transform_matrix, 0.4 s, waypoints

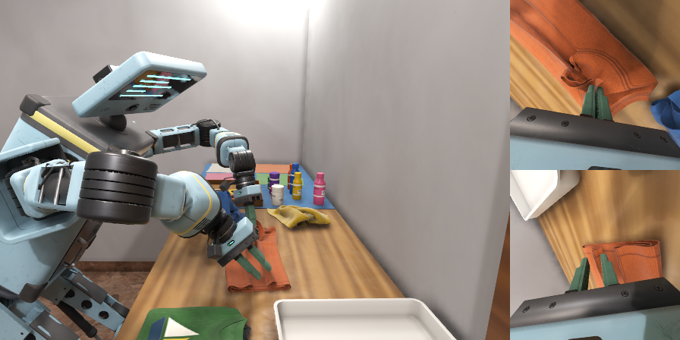R 545 -203 46, 67 -1 -74, -74 2 -67, 22. L 531 85 46, 18 -33 -93, -42 83 -38, 2. Base. Camera 495 -943 455, 4 98 -22, 100 -4 2
right matrix: -0.023 -0.742 0.670 0.545 -1.000 0.025 -0.007 -0.203 -0.011 -0.670 -0.743 0.046; gripper: 0.022
left matrix: -0.889 -0.419 0.182 0.531 -0.457 0.826 -0.329 0.085 -0.012 -0.376 -0.927 0.046; gripper: 0.002
base: 0.000 0.000 0.000

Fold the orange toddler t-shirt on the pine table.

right matrix: -0.175 -0.811 0.558 0.556 -0.971 0.236 0.039 -0.178 -0.163 -0.535 -0.829 0.066; gripper: 0.019
left matrix: -0.889 -0.419 0.182 0.531 -0.457 0.827 -0.328 0.084 -0.013 -0.375 -0.927 0.046; gripper: 0.000
